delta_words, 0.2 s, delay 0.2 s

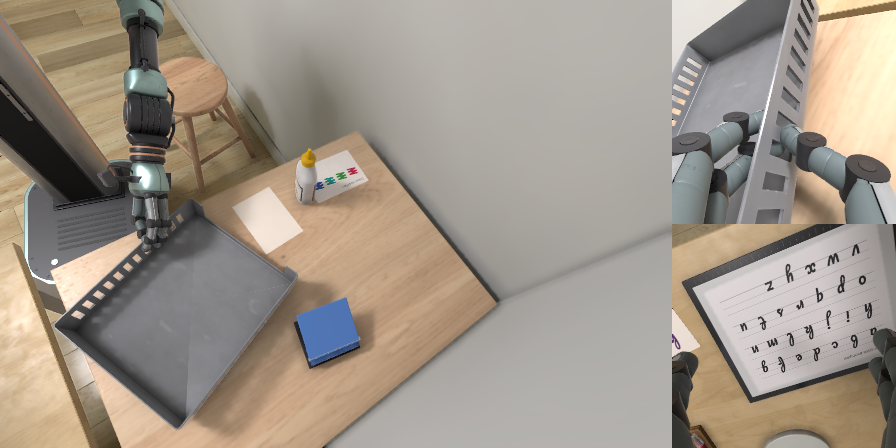R -745 585 -21, 0 100 0, 95 0 32, 126, tips 0 -75 146, 12 74 147, -12 74 147. L -261 672 261, 4 51 -86, -73 60 32, 0, tips 0 5 144, 12 -15 147, -12 -6 146. Camera 732, 13 89 43, 99 -15 0

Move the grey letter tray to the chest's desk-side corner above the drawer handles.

R right 0 tipaway 0 L right 1 down 22 away 3 tipaway 2 tipleft 2 open 1t500482490i500522489m500519490
